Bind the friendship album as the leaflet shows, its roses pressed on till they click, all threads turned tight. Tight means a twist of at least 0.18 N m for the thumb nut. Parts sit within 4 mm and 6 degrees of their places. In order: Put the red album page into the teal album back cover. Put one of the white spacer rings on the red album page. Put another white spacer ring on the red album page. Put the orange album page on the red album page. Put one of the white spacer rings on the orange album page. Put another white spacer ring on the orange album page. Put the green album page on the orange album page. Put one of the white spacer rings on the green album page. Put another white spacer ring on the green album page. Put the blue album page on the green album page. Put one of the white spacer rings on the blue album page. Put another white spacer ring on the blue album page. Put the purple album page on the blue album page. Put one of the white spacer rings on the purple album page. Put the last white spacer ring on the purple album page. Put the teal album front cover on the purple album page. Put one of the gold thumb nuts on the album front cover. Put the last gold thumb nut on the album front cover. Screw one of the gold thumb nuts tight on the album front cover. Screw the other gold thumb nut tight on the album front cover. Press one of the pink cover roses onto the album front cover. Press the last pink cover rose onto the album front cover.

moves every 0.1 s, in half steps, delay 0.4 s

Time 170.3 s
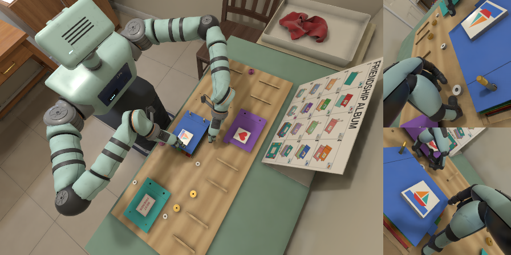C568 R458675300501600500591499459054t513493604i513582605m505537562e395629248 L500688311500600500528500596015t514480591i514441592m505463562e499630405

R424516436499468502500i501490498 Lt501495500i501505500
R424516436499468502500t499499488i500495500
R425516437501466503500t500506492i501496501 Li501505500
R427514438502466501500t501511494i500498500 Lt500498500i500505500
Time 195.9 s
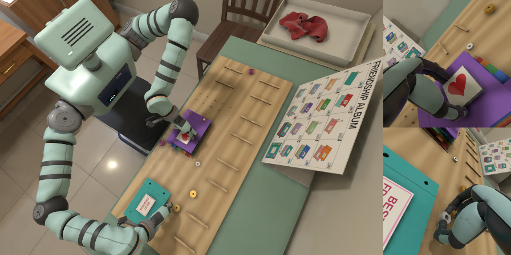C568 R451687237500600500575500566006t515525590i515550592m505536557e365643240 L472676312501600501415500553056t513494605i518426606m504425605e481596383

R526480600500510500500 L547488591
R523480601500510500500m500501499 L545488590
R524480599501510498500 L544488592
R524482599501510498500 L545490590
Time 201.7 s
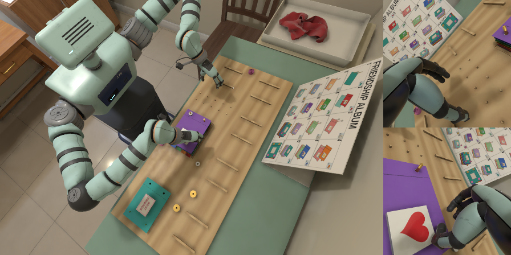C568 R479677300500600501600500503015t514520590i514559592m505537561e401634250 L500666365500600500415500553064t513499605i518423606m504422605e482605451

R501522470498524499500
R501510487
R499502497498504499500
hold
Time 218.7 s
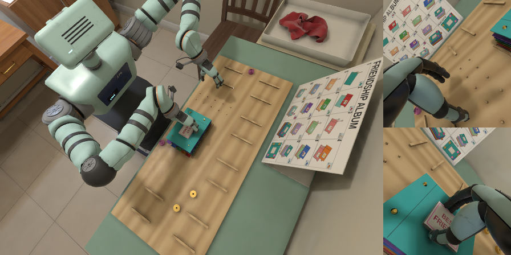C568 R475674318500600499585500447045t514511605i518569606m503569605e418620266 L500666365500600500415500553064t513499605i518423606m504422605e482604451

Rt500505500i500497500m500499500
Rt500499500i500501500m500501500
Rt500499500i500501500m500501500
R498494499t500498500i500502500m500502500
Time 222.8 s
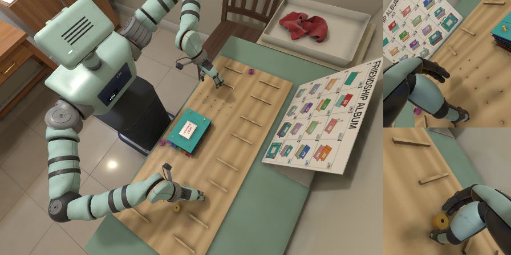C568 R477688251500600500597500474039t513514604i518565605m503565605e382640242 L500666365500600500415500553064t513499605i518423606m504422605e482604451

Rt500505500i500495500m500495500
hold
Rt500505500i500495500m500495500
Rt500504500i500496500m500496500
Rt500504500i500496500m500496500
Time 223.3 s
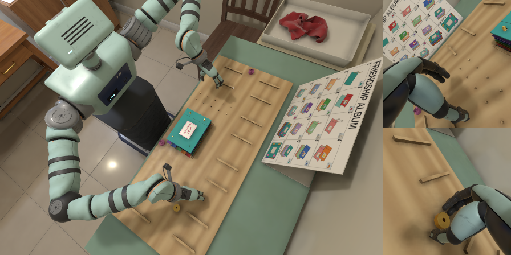C568 R477688251500600500597500474037t513515604i517564605m503564605e382640242 L500666365500600500415500553064t513499605i518423606m504422605e482604451

Rt500504500i500496500m500496500
Rt500504500i500496500m500495500
Rt500502500i500495500m500500501
Ri500499500m500499500
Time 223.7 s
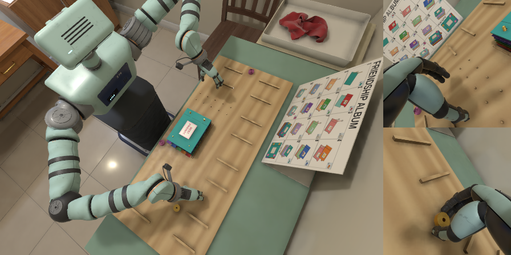C568 R477688251500600500597500474026t513520604i517558605m503558605e382640242 L500666365500600500415500553064t513499605i518423606m504422605e482604451

Rt500508498i500496499m500498499
Rt501512497i500494498m500496498
R499494502t501510497i500495498m500497498
R501480514t501510497i500494498m500496498
R505464532500498500500
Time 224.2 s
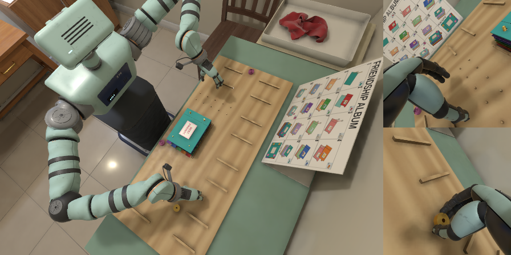C568 R477688251500600500597500474021t513521605i518555606m503556606e382640242 L500666365500600500415500553064t513499605i518423606m504422605e482604451

R509460561500490500500t500509498
R516462585500482500500
R519464596500478500500
R518464598500478500500
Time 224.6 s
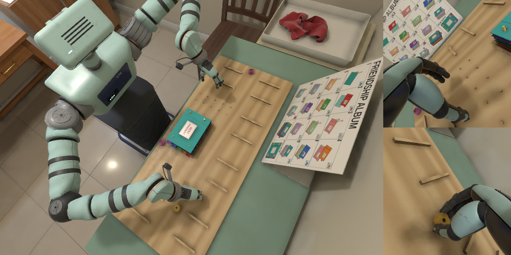C568 R478686253500600500597500474019t513523604i518554605m503555605e383639242 L500666365500600500415500553064t513499605i518423606m504422605e482604451

R518466598500478500500t501512497i499493498m501495499
R518468598502478501500t501513497i499492498m501494499
R517472599502478501500
R517478599501478498500t501512497
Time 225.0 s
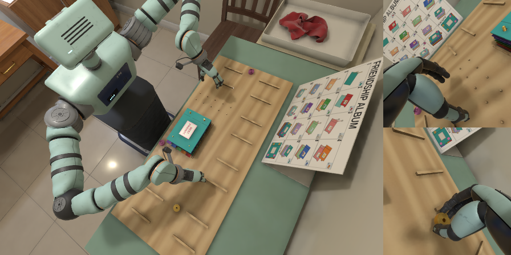C568 R482678272500600499599500487019t513523604i518554605m503555605e391636245 L500666365500600500415500553064t513499605i518423606m504422605e482604451

R517482599501476498500t501509498i500495499m500496499
R517484599500476500500m500496498
R516488594500478500500t501510497i500494498m500495498
R514490584501478498500t501511497
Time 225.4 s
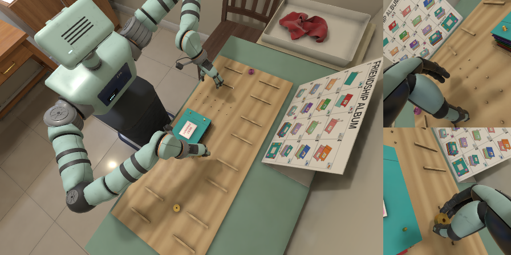C568 R486673291499600500600501502019t513523604i518554605m504555606e400634250 L500666365500600500415500553064t513499605i518423606m504422605e482604451

R510490563501478498500
R506492542503480499500t501510498i499495499
R503496520503488499500
R498498503
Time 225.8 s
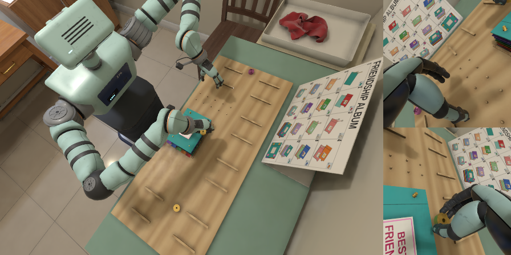C568 R490670313499600499598501520019t513523605i518554605m504555605e413633259 L500666365500600500415500553064t513499605i518423606m504422605e482604451

Rm500496498
hold
hold
hold
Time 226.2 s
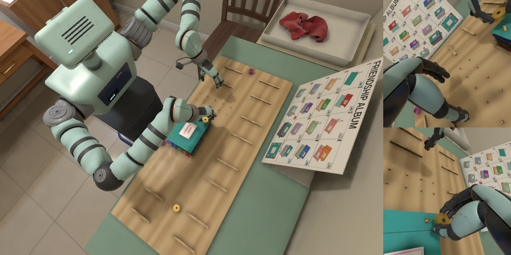C568 R493669323500600500594500533019t513523605i518554605m504555605e418634264 L500666365500600500415500553064t513499605i518423606m504422605e482604451

hold
R497496498
hold
hold
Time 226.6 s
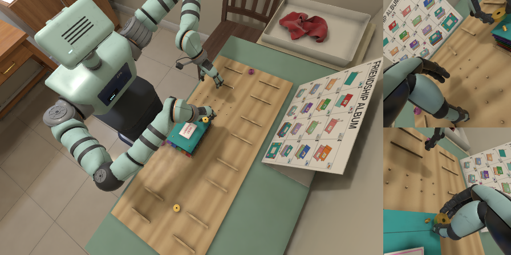C568 R493669323500600500594500533019t513523605i517554605m503555605e418634264 L500666365500600500415500553064t513499605i518423606m504422605e482604451

hold
R491504511
R485508522
R488508516
R494508506
R497508501
R498508499
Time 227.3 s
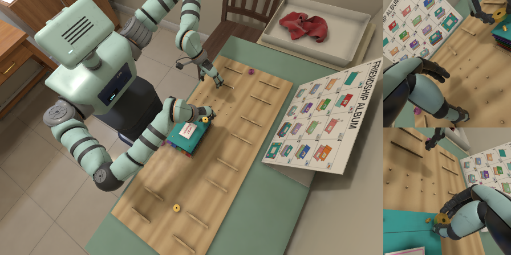C568 R492670324500600500594500533019t513523605i517554605m503555605e418635264 L500666365500600500415500553064t513499605i518423606m504422605e482604451

hold
hold
hold
R497498501
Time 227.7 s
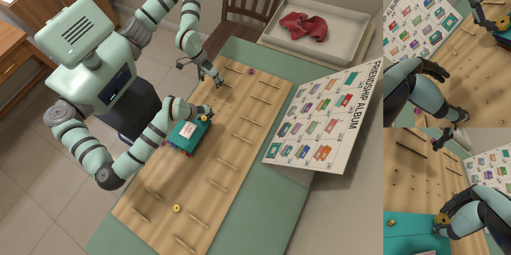C568 R491672326500600500594500533019t513523605i517554605m503555605e418636264 L500666365500600500415500553064t513499605i518423606m504422605e482604451

R498500499498508499500t499509497i500494498m500496499
R498500499500546500500
R498500499500586500500t500507498i500496499m500497499
R498500499500604500500t501502500i500499500m500499500
R498498499500598500500t501499501i499501501m500500499
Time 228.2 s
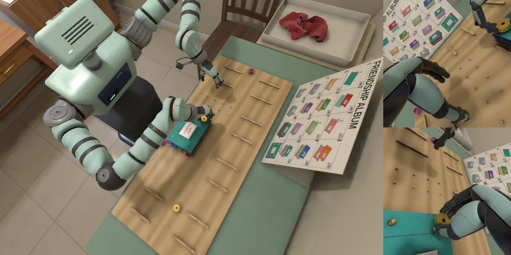C568 R491673326500600500594500533019t513523605i517554605m503555605e418637264 L500666365500600500415500553064t513499605i518423606m504422605e482604451

R499498497498560499500t501498501i499501500m500501500
R498494496498522499500t501498500i499502500m500501500
R493480489t501498500i500503500m500503500
R487468474500498500500i500501500m500502500
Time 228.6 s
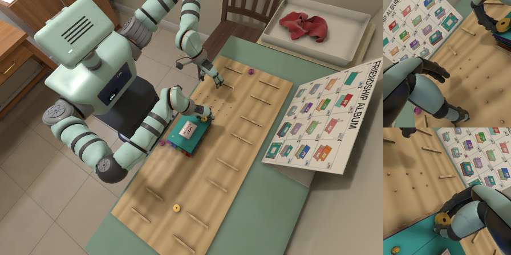C568 R491674326500600501595500470020t512523604i518555605m503556605e425625274 L500666365500600500415500553064t513499605i518423606m504422605e482604451

R478476446500488500500t500494500i500507500m500507500
R469492420500480500500t499493499i500507499
R466502407499478502500t499495499
R465502404499476502500
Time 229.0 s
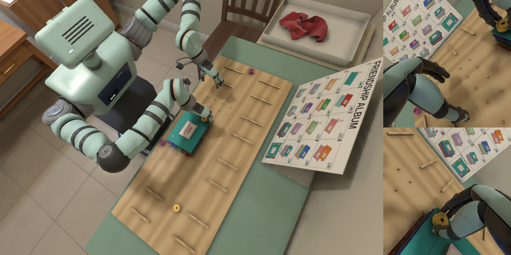C568 R491672325500600500588500453025t513520605i517557606m503557605e425622276 L500666365500600500415500553064t513499605i518423606m504422605e482604450

R465502404500476500500t500499500m500501500
R465506404500478500500
R464510406500478500500
R466512407500476500500
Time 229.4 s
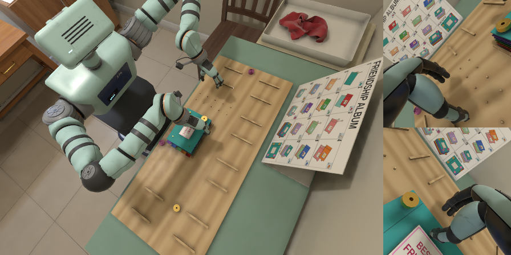C568 R485670309500600500593500464037t513514604i517564605m503564605e413625261 L500666365500600500415500553064t513499605i518423606m504422605e482604451

R466514407499476502500
R467514405499476502500
R467514405500476500500
R466514407500478500500
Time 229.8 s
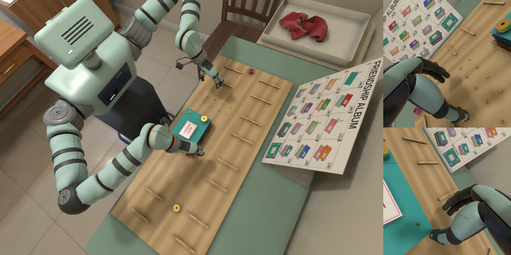C568 R478672288501600500598500482039t513513604i517565605m503565605e394630247 L500666365500600500415500553064t513499605i518423606m504422605e482604451

R466514407500478500500
R466514410500476500500
R468514415498476499500
R472512424498476499500
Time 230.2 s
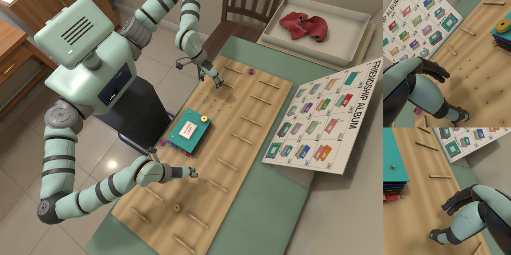C568 R471676267500600500600500501039t513513604i517565605m503565605e377634241 L500666365500600500415500553064t513499605i518423606m504422605e482604451

R478508441497476501500
R485504462497478501500
R492502482500486500500
hold
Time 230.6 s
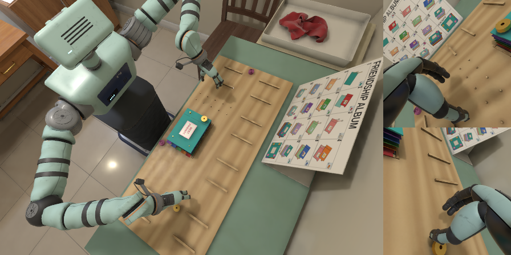C568 R463679246501600501598499518039t513513604i517565605m503565605e367637240 L500666365500600500415500553064t513499605i518423606m504422605e482604451

hold
hold
hold
hold
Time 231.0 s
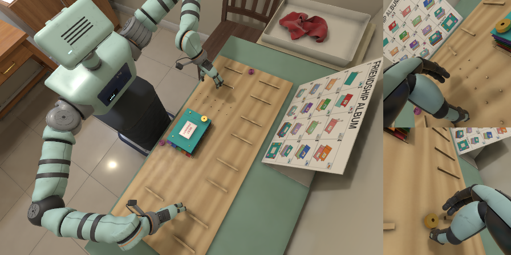C568 R460681237501600500594499533039t513513604i517565605m503565605e366639240 L500666365500600500415500553064t513499605i518423606m504422605e482604451

R500496504
hold
hold
hold
R500510504499500502500
